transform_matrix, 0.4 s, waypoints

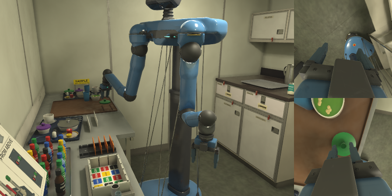R 91 -689 940, -1 -31 -95, -100 4 0, 40. L 246 453 866, 0 0 -100, 34 -94 0, 94. Base. Camera 1083 988 1445, -64 -72 -26, -75 67 -1
right matrix: -0.038 -0.999 -0.010 0.091 -0.950 0.039 -0.310 -0.689 0.310 -0.002 -0.951 0.940; gripper: 0.040
left matrix: 0.940 0.343 -0.001 0.246 0.343 -0.940 -0.001 0.453 -0.001 0.001 -1.000 0.866; gripper: 0.094
base: 0.000 0.000 0.000

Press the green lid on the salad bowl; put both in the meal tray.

right matrix: -0.038 -0.999 -0.010 0.091 -0.950 0.039 -0.310 -0.689 0.310 -0.002 -0.951 0.916
left matrix: 0.939 0.343 -0.001 0.246 0.343 -0.939 -0.002 0.453 -0.001 0.001 -1.000 0.866
